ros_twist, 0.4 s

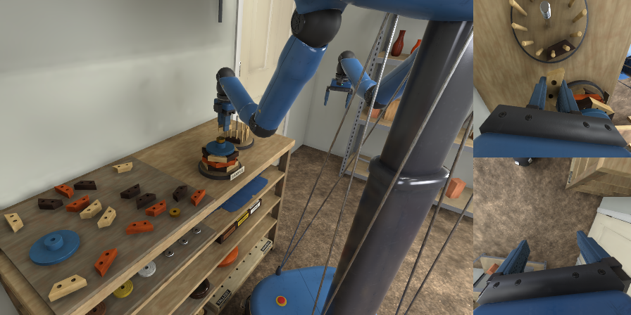R 636 -260 175, 0 0 -100, 46 89 0, 94. L 539 341 115, 0 1 -100, -88 -48 -1, 25. Base. Camera -589 555 613, 84 -21 -49, -21 -98 5

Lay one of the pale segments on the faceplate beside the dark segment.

right_twist: {linear: {x: 0.000, y: 0.000, z: 0.000}, angular: {x: 0.00, y: 0.00, z: 0.00}}
right_gripper: {position: 0.094}
left_twist: {linear: {x: 0.064, y: -0.223, z: -0.007}, angular: {x: 0.00, y: 0.00, z: 0.17}}
left_gripper: {position: 0.001}
cmd_vel: {linear: {x: 0.000, y: 0.000}, angular: {z: 0.000}}
